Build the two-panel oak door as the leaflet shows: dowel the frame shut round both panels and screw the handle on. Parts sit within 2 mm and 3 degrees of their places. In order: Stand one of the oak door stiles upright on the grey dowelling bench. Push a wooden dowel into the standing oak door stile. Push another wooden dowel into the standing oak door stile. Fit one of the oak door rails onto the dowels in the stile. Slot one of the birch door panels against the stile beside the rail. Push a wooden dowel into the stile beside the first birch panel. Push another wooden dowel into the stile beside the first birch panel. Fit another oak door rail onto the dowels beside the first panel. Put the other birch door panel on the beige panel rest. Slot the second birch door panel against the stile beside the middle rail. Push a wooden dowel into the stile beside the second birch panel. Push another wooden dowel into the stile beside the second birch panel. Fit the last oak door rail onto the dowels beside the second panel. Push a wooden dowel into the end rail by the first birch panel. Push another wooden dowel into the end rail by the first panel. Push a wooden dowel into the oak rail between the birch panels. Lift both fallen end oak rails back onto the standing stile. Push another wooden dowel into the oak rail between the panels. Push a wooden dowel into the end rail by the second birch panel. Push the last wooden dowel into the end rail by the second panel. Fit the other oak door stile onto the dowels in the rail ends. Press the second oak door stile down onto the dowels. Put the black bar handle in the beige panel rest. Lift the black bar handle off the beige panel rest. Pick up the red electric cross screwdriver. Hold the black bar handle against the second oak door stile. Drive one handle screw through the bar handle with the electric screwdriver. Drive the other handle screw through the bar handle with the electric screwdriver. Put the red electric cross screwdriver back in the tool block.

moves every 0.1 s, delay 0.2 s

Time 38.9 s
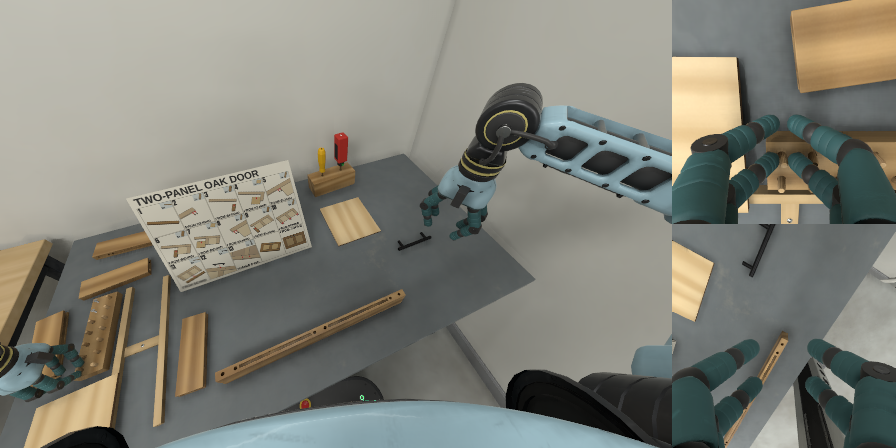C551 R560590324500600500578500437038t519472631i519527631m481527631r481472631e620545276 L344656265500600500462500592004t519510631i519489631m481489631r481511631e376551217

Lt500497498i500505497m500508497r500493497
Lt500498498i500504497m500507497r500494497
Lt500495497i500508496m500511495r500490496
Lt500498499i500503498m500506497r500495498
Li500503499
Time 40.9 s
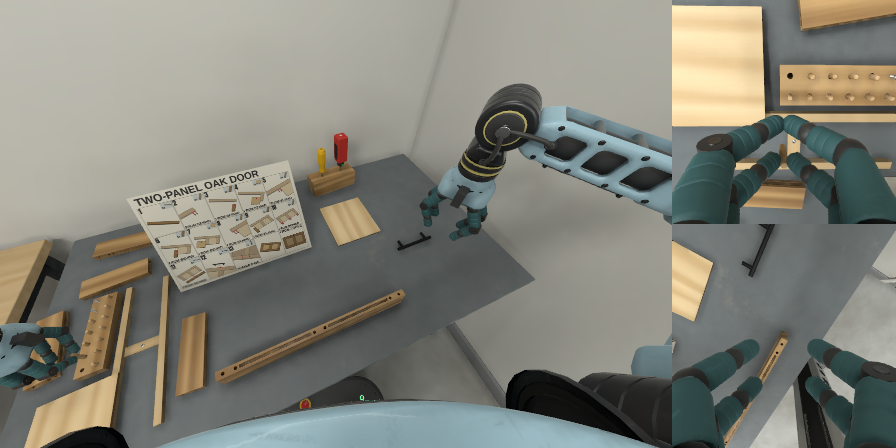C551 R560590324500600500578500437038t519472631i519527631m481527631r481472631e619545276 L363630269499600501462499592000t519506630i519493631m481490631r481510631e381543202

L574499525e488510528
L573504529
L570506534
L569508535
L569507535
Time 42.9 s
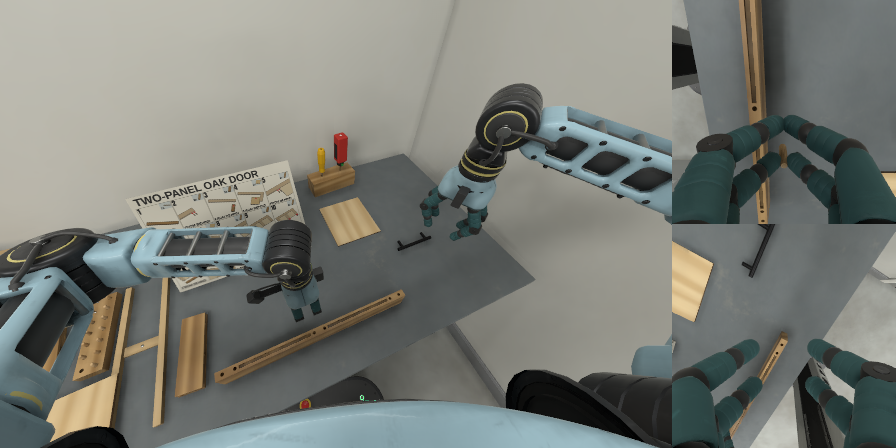C551 R560590323500600500578500437038t519472631i519527631m481527631r481472631e619545276 L488625295499600500462500592000t519506630i519493631m481490631r481510631e412570288

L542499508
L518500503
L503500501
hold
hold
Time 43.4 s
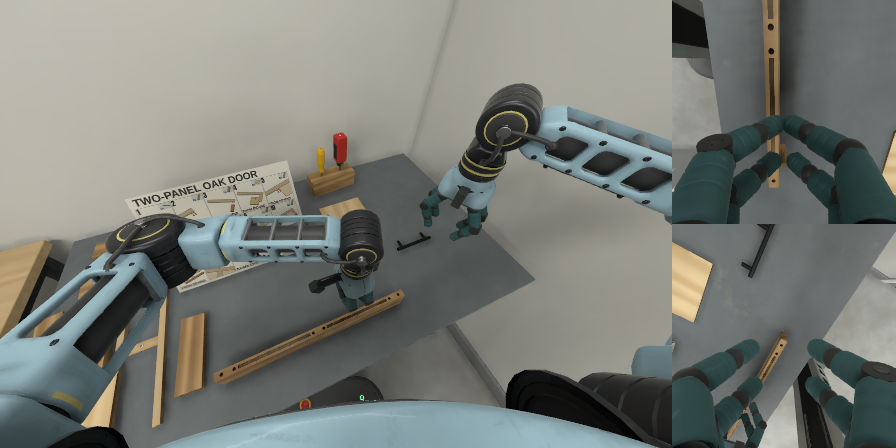C551 R560591323500600500578500437038t519472631i519527631m481527631r481472631e618545275 L511625299499600499461500592000t519506630i519493631m481490631r481510631e435571294

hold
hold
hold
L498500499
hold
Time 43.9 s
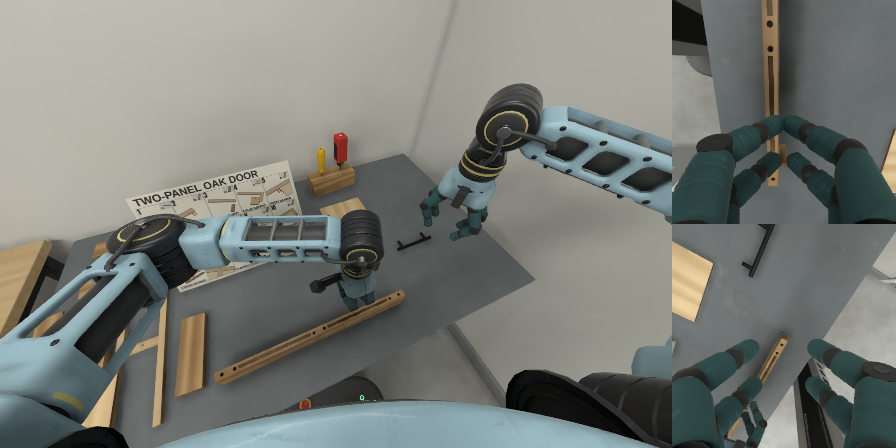C551 R560590323500600500578500437038t519472631i519527631m481527631r481472631e619545275 L512625299500600500461500592000t519506630i519493631m481490631r481510631e436572294

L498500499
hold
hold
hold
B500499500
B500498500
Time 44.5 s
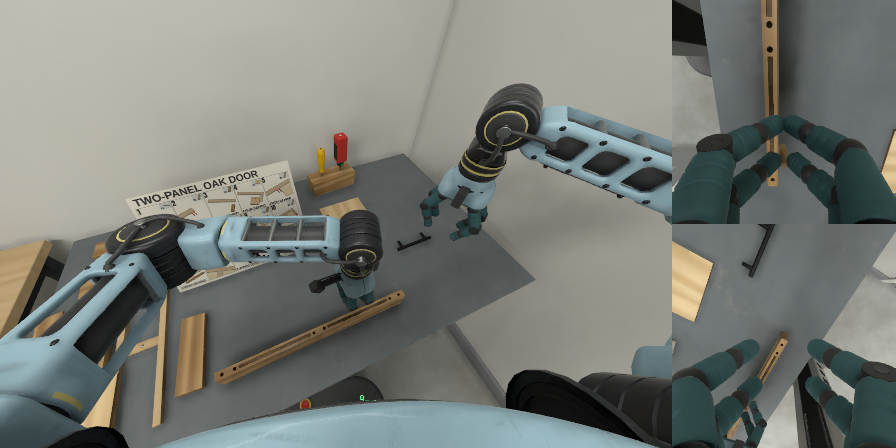C551 R560590323500600500578500437038t519472631i519527631m481527631r481472631e619545276 L512625299500600500461500592000t519506630i519493631m481490631r481510631e435572294

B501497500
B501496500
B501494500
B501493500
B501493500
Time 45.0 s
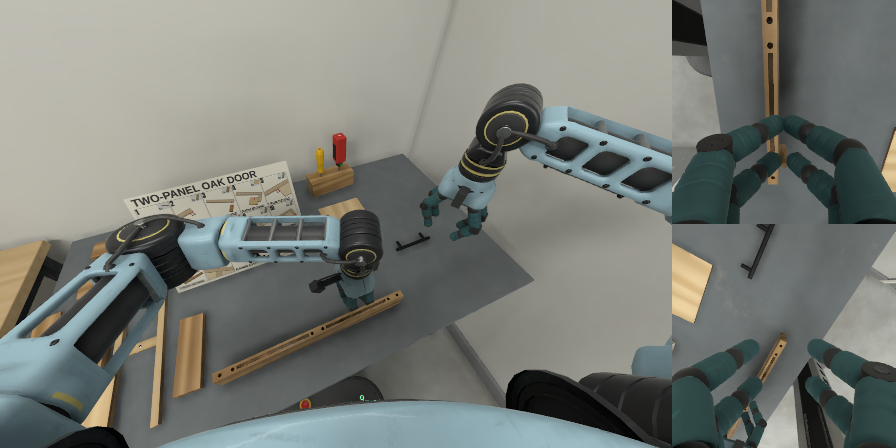C551 R560590323500600500578500437038t519472631i519527631m481527631r481472631e619545275 L512625299500600500461500592000t519506630i519493631m481490631r481510631e436572294

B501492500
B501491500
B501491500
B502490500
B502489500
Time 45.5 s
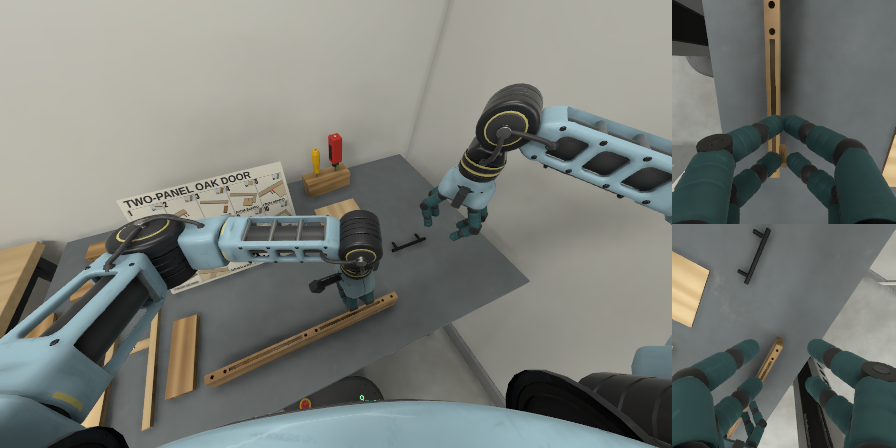C551 R560590323500600500578500437038t519472631i519527631m481527631r481472631e619545275 L512625299500600500461500592000t519506630i519493631m481490631r481510631e435572294

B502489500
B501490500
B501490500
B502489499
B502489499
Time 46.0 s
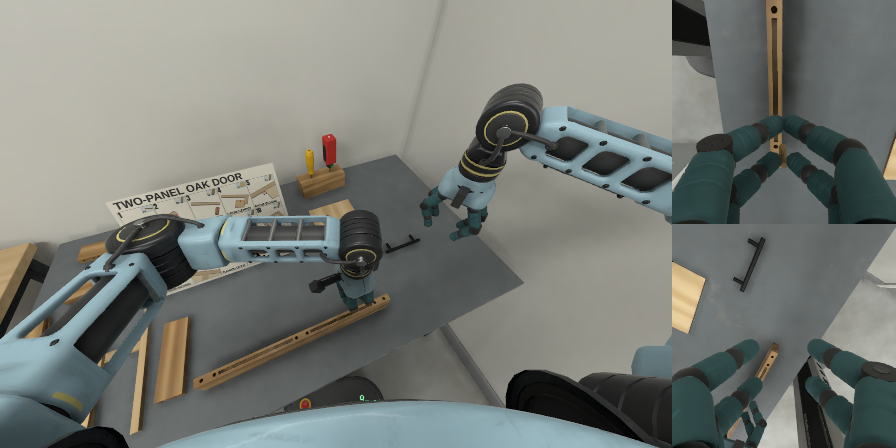C551 R560591323500600500578500437038t519472631i519527631m481527631r481472631e618545275 L512625299500600500461500592000t519506630i519493631m481490631r481510631e435572294

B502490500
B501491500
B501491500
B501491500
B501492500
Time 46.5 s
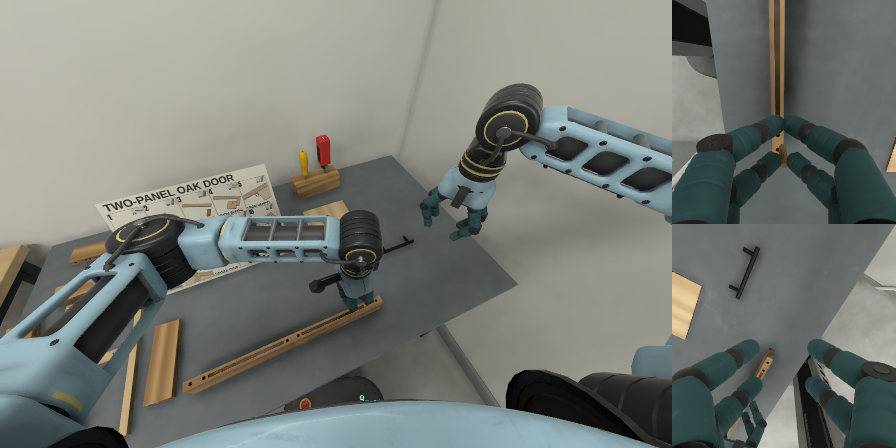C551 R560591323500600500578500437038t519472631i519527631m481527631r481472631e618545275 L512625299500600500461500592000t519506630i519493631m481490631r481510631e435572294

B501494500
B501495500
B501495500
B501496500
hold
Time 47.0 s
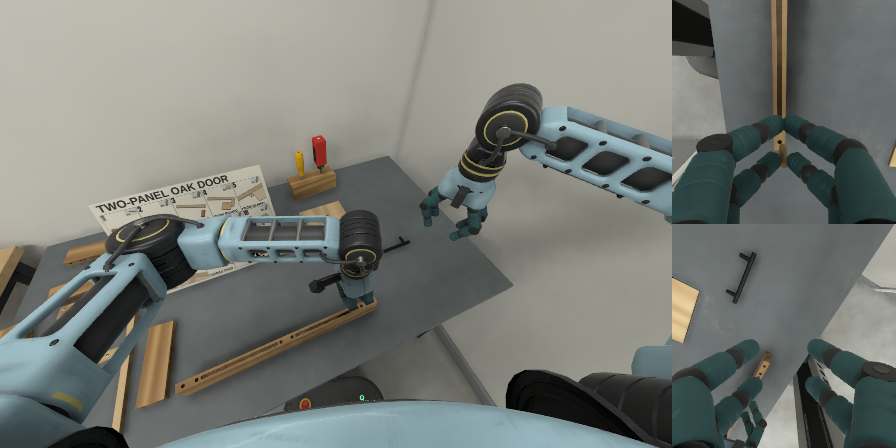C551 R560590323500600500578500437038t519472631i519527631m481527631r481472631e619545275 L512625299500600500461500592000t519506630i519493631m481490631r481510631e435572294

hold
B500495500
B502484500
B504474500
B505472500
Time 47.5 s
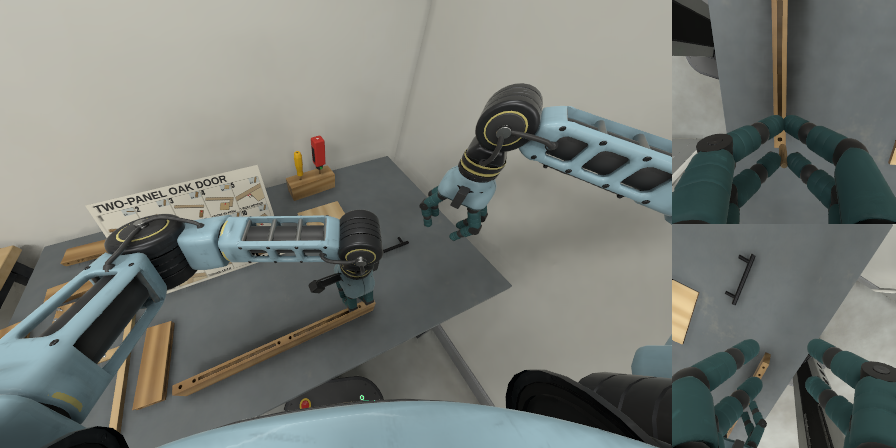C551 R560590323500600500578500437038t519472631i519527631m481527631r481472631e620545276 L512625299500600500461500592000t519506630i519493631m481490631r481510631e436572294

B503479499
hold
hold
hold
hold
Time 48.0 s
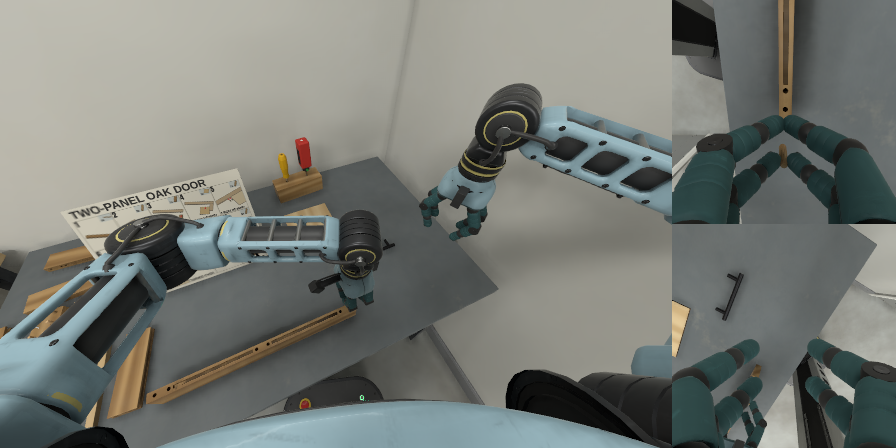C551 R559591323499600500578501437038t519472631i519527631m481527631r481472631e616545275 L510625299499600500461500592000t519506630i519493631m481490631r481510631e432572293

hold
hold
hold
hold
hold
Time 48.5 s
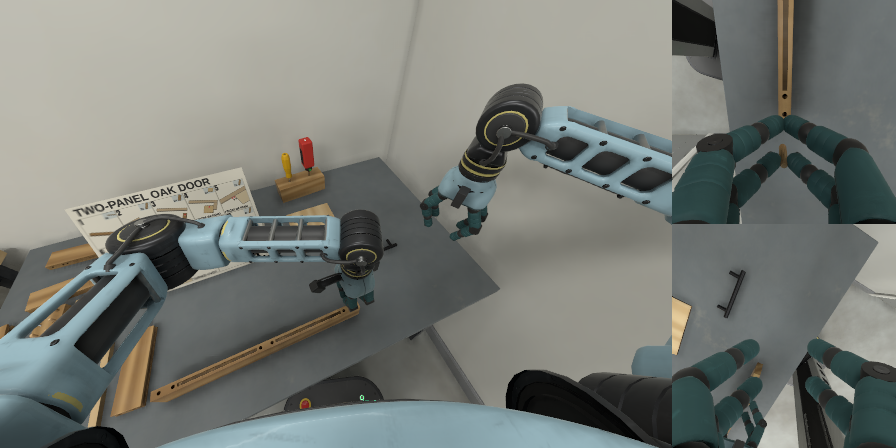C551 R560591323500600500578500437038t519472631i519527631m481527631r481472631e618545275 L512625299500600500461500592000t519506630i519493631m481490631r481510631e435572294

hold
hold
hold
L505500488
L508500479
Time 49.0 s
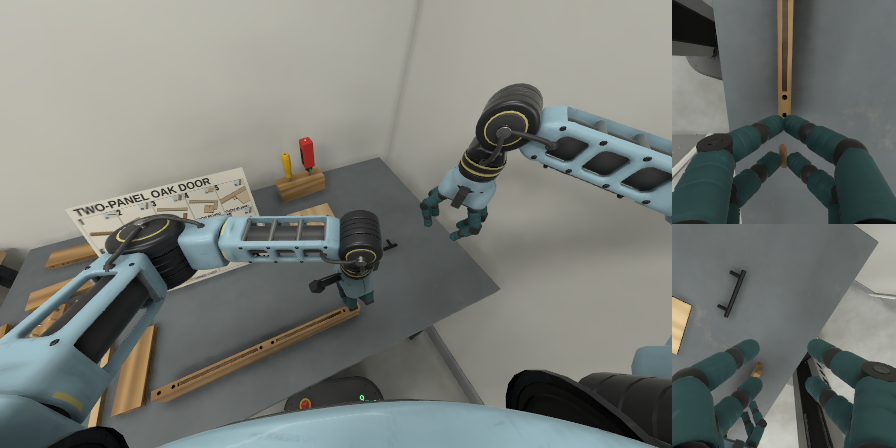C551 R560590323500600500578500437038t519472631i519527631m481527631r481472631e619545276 L512625299500600500461500592000t519506630i519493631m481490631r481510631e436572294

L507499479
L504499487
hold
hold
hold
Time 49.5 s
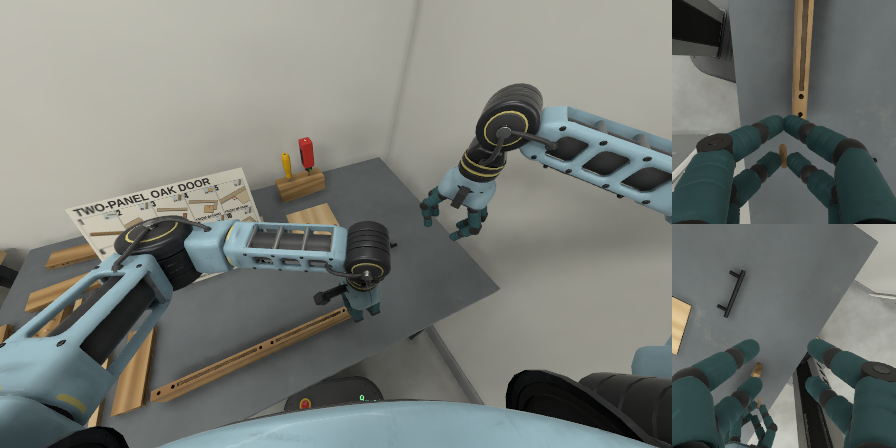C551 R560590323500600500578500437038t519472631i519527631m481527631r481472631e619545276 L514625294500600500461500592000t519506630i519493631m481490631r481510631e438572294

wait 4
L499499498
hold
hold
hold
L494512505501500500500
L489524510502500501500
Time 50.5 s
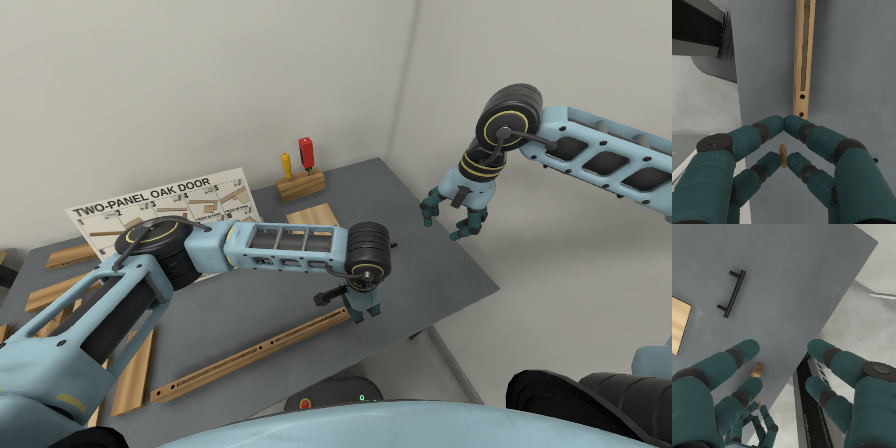C551 R560590323500600500578500437038t519472631i519527631m481527631r481472631e619545276 L514625293500600500461500592000t519506630i519493631m481490631r481510631e438572294

L486532513503500501500
L488533511503500501500
L491531508
L494527504
L497518501501500500500
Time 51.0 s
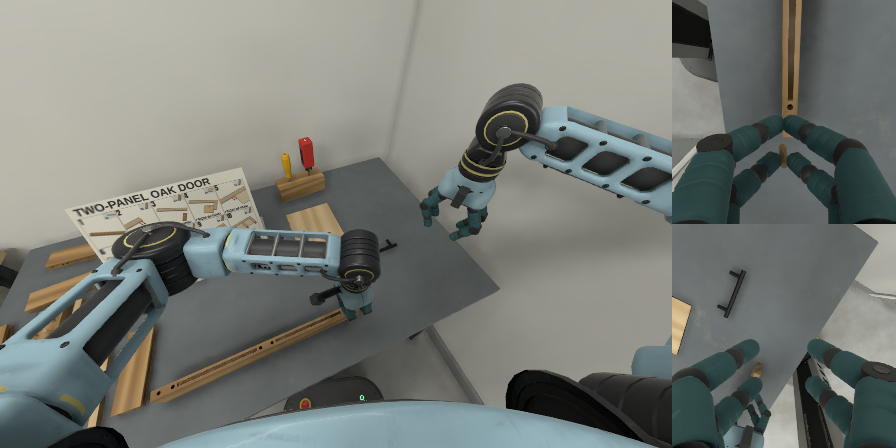C551 R560590323500600500578500437038t519472631i519527631m481527631r481472631e619545275 L510636298498600502461497592000t519506630i519493631m481490631r481510631e435576293

hold
hold
hold
hold
L499502499
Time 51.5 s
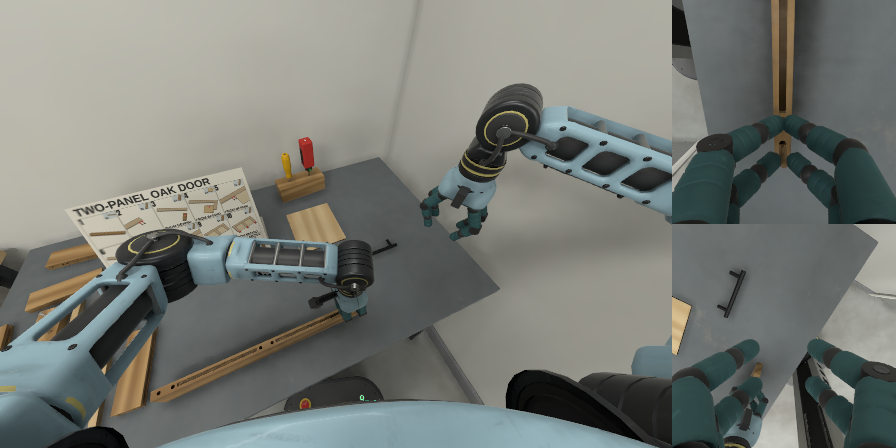C551 R560590323500600500578500437038t519472631i519527631m481527631r481472631e619545276 L509642299498600503461496592000t519506630i519493631m481490631r481510631e435578292

L500505499
L500507499
L500507499
hold
L499502499
hold
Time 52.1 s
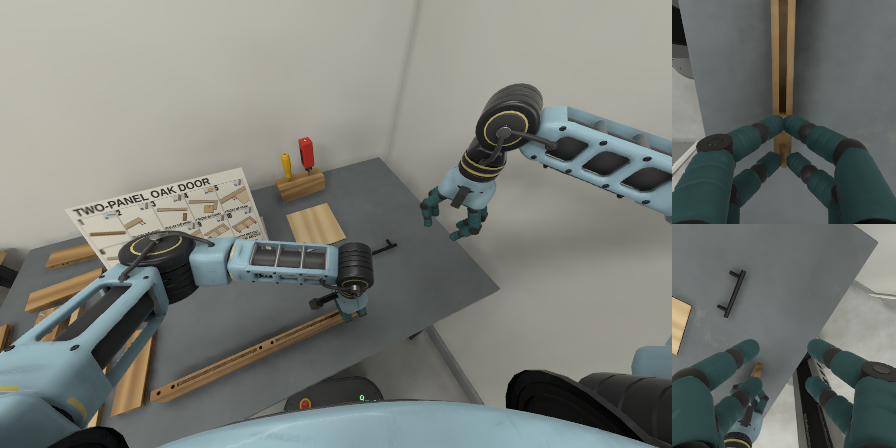C551 R560590323500600500578500437038t519472631i519527631m481527631r481472631e619545276 L510644299498600503461496592000t519506630i519493631m481490631r481510631e435578292

hold
Lt500499500i500502499m500505498
Lt500503500i500498500m500501499r500500499
Lt500508500i500493500m500496499r500504500
Lt500509500i500492500m500495499r500505500
Lm500495500r500505501
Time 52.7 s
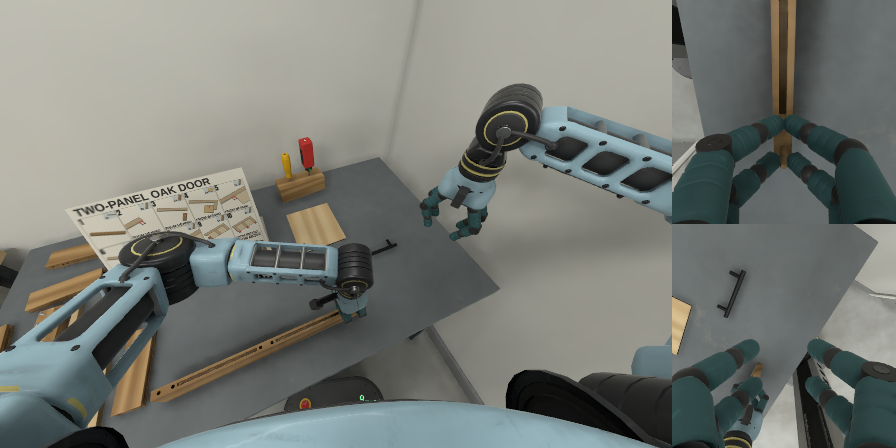C551 R560590323500600500578500437038t519472631i519527631m481527631r481472631e619545276 L510644299498600503461496592000t519508631i519492631m481489631r481511631e435579292

Lr500503500
hold
hold
L499496499
L499489499m500501500
L486486496
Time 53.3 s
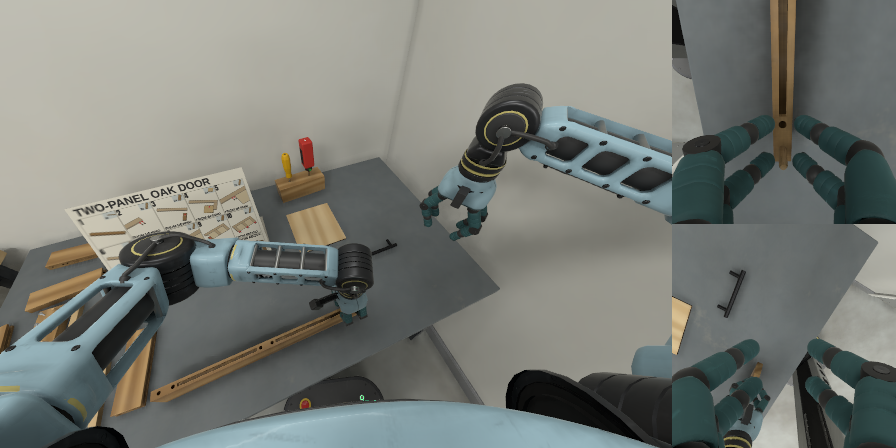C551 R560590323500600500578500437038t519472631i519527631m481527631r481472631e619545276 L510644299498600503461496592015t519516631i519485631m481484631r481516631e435579292

L463488491
L441492486
L429494484
L425495483499500500500m500499500
L425496483
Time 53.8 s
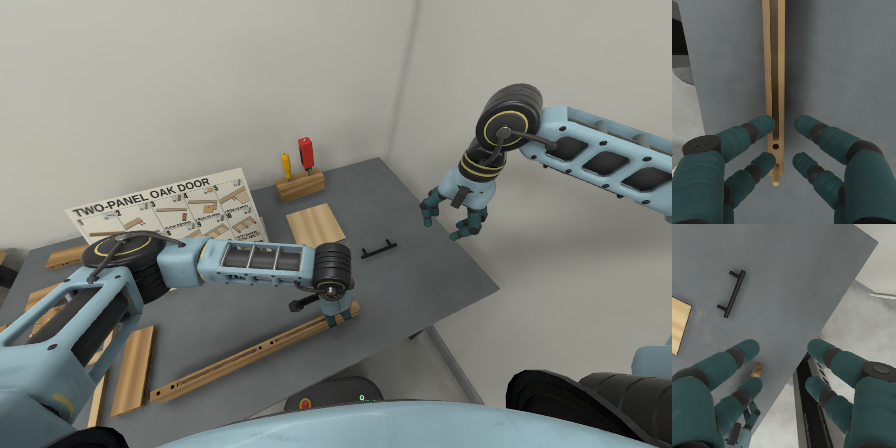C551 R560590323500600500578500437038t519472631i519527631m481527631r481472631e619545275 L494640295499600504461496592015t519516631i519485631m481485631r481516631e419576289

L425498486
L425500491e438479452
L423502495499500501500e443475446
L422504499
L422505499
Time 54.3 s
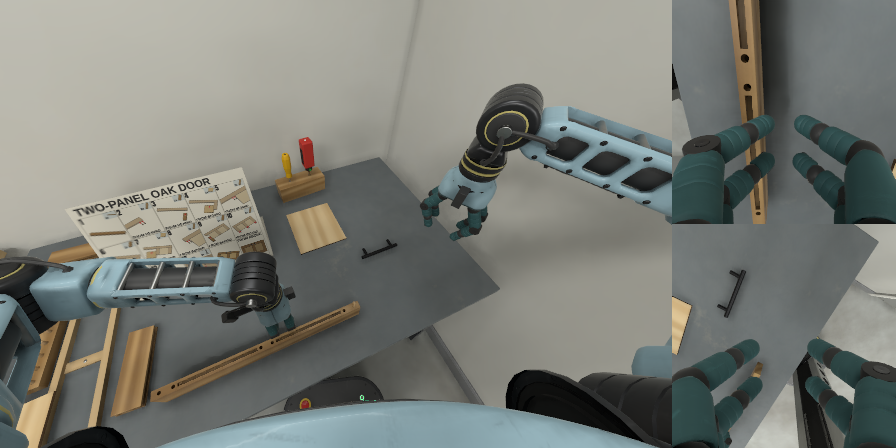C551 R560590323500600500578500437038t519472631i519527631m481527631r481472631e619545275 L466639291499600503461497592015t519516631i519485631m481484631r481516631e396571275

L422504497499500501500
L422501492
L423497487
L425493481
L427490476499500501500
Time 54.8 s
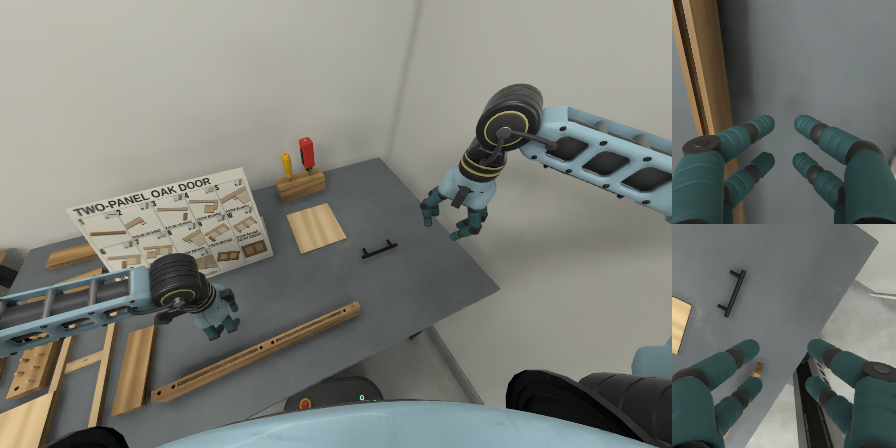C551 R560590323500600500578500437038t519472631i519527631m481527631r481472631e620545276 L434640290499600502461498592015t519516631i519485631m481484631r481516631e378561248

L430488470
L432486467499500500500
L433485466e514482437
L433486467e517486445
L432488471e516490457
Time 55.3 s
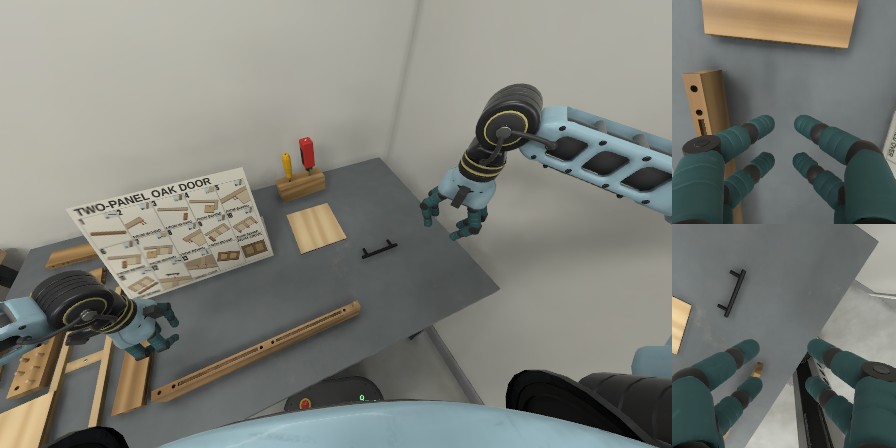C551 R560590324500600500578500437038t519472631i519527631m481527631r481472631e620545276 L403636280500600501461499592015t519516631i519485631m481484631r481516631e375550218

L430491476e513492470
L428493480e508494483
L427494482499501501500e504499492
L427494482e501500498
L427495482e498502504
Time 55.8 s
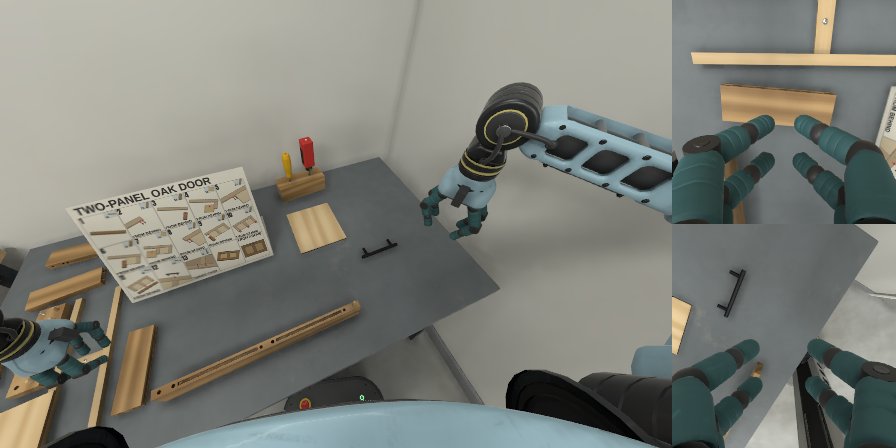C551 R560590324500600500578500437038t519472631i519527631m481527631r481472631e619545276 L370631269500600501461499592015t519516631i519485631m481484631r481516631e382545199

L427495482499500501500e495506509
L427494483
L440495486
L463497491
hold
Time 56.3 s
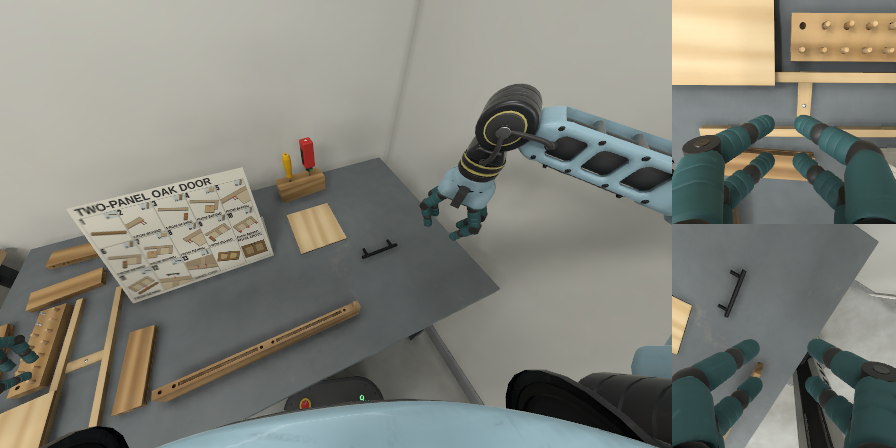C551 R560591324500600500578500437038t519472631i519527631m481527631r481472631e620545276 L342630263501600500462500592015t519516631i519485631m481484631r481516631e381547202

hold
hold
hold
hold
hold
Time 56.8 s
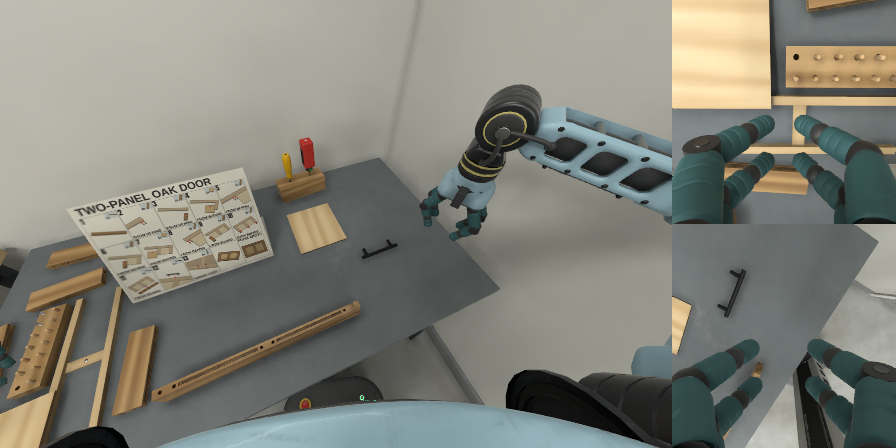C551 R560591324500600500578500437038t519472631i519527631m481527631r481472631e620545276 L336629261500600500462500592015t519516631i519485631m481484631r481516631e379548204

L502499500
hold
L502499500
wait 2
B502504500
B507515501
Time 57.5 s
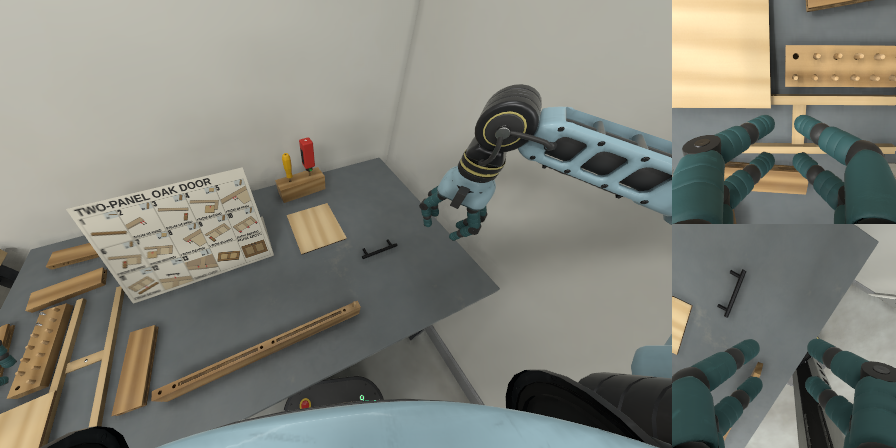C551 R560591324500600500578500437038t519472631i519527631m481527631r481472631e620545276 L336629261500600500462500592015t519516631i519485631m481484631r481516631e379548204

B513529501
B519541501
B522547501
B521546502
B517537502
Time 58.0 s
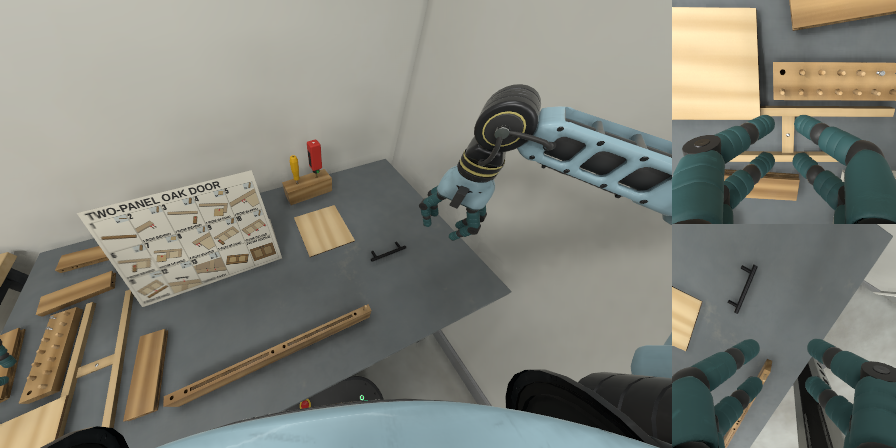C551 R559591324500600501578501437038t519472631i519527631m481527631r481472631e617545277 L335628262499600500462500592015t519516631i519485631m481484631r481516631e377548205

B511524501
hold
hold
hold
hold
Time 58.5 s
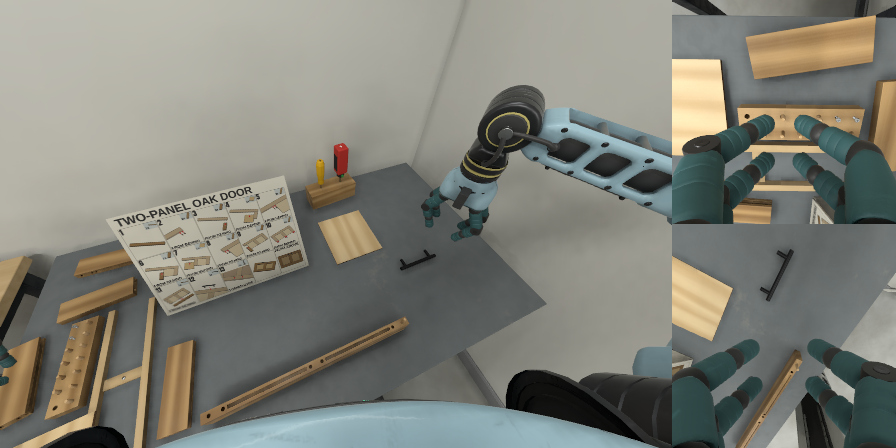C551 R562590323501600500578500437038t519472631i519527631m481527631r481472631e623545274 L338630261500600500462500592015t519516631i519485631m481484631r481516631e382547203

hold
hold
L500500499
hold
hold
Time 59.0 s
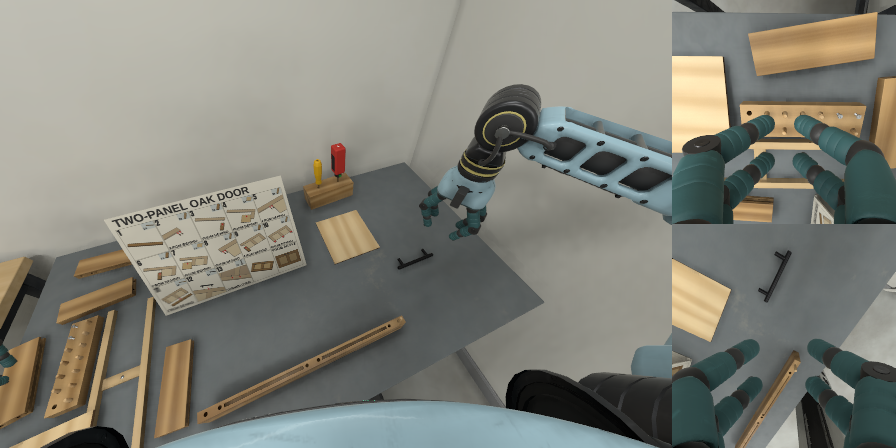C551 R560591324500600500578500437038t519472631i519527631m481527631r481472631e620545276 L336630261500600500462500592015t519516631i519485631m481484631r481516631e380548204

hold
hold
L499522500
L498544500
L499558500
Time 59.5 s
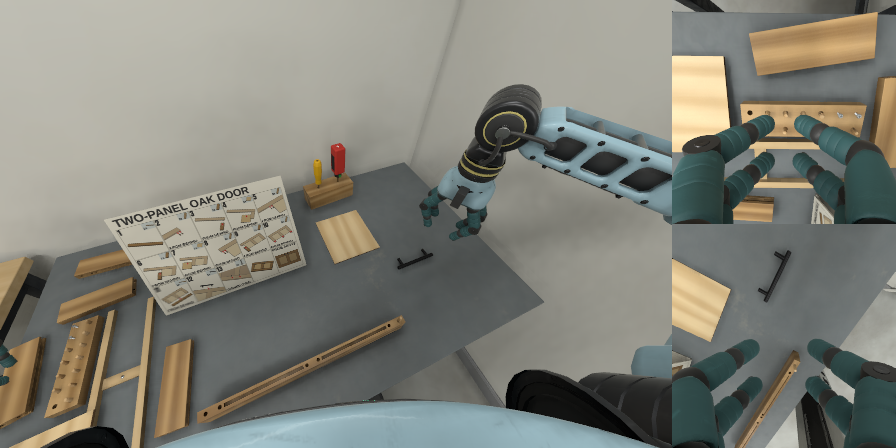C551 R560591324500600500578500437038t519472631i519527631m481527631r481472631e620545276 L336630262500600500462500592015t519516631i519485631m481484631r481516631e379548205

L499557499
L499539499
L500519498
hold
hold
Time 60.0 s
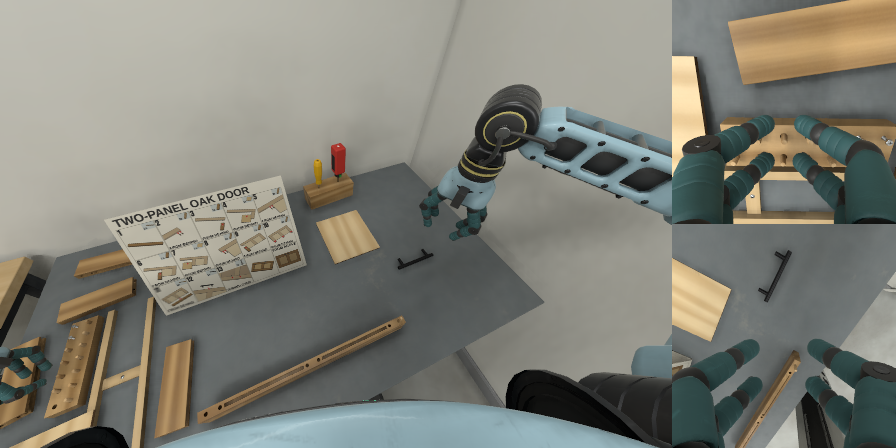C551 R560591324500600500578500437038t519472631i519527631m481527631r481472631e620545276 L335650262500600499462501592015t519516631i519485631m481484631r481516631e376551214

L501499499
hold
L500501501
L500503502
L500509502
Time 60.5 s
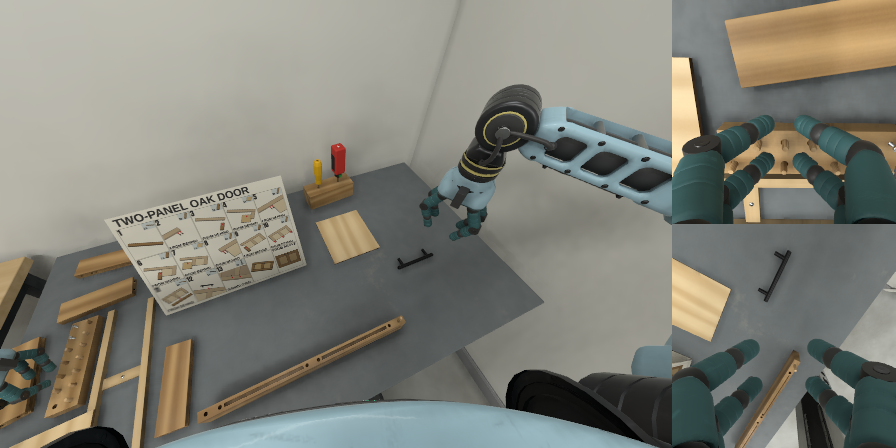C551 R560591324500600500578500437038t519472631i519527631m481527631r481472631e620545276 L335651262500600500462500592015t519516631i519485631m481484631r481516631e376551215

L501516501
L501518500
hold
L501505499
hold
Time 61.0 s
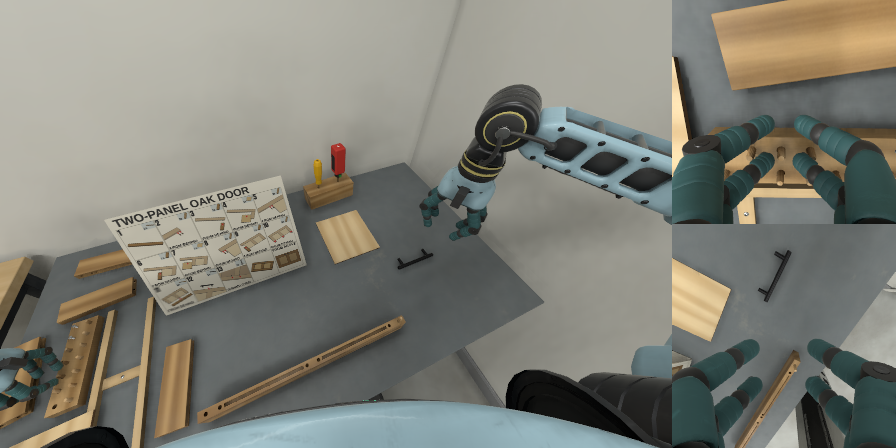C551 R560591324500600500578500437038t519472631i519527631m481527631r481472631e620545276 L335655262500600500462500592015t519516631i519485631m481484631r481516631e376552218

L501500499
Lr500501501
hold
Lt500497500i500502500m500503500r500498500
Lt500496500i500504500m500505500r500495500
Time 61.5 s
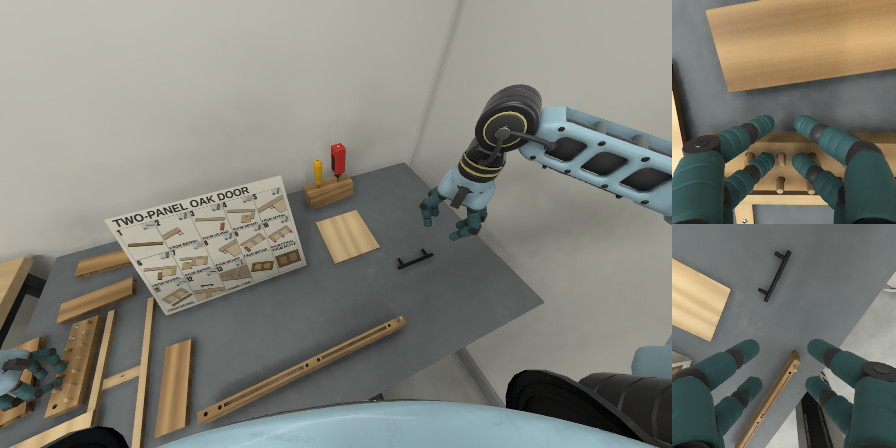C551 R560591324500600500578500437038t519472631i519527631m481527631r481472631e620545276 L335657262500600500462500592015t519516631i519485631m481484631r481515631e375553219

Lt500496500
Lt500496500i500504500m500505500r500496500
Lt500496500i500504500m500505500r500495500
Lt500496500i500504500m500500501r500495500
Lt500496501i500504501m500499500r500501500
